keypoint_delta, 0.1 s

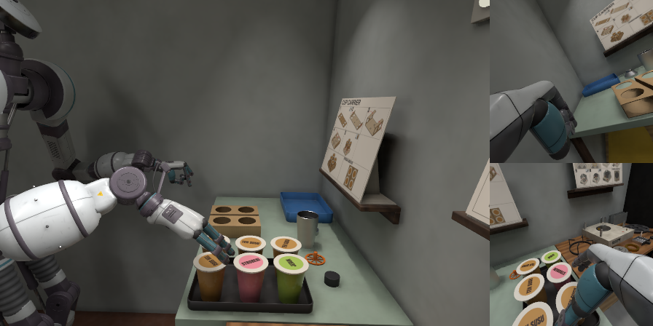R -87 367 670, 42 79 45, 72 1 -69, 119, tips 21 -13 152, 30 130 153, 6 130 155. L -277 412 1348, 52 85 10, -79 53 -31, 0, tips 30 -54 100, 26 -60 154, 8 -55 93. Base. Camera 1335, 0 22 98, 100 -2 0

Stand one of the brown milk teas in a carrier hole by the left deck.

R503523500503500498496500504t500506502i500494502m500499500 L500500500t500500500i500500500m500500500 B500500500
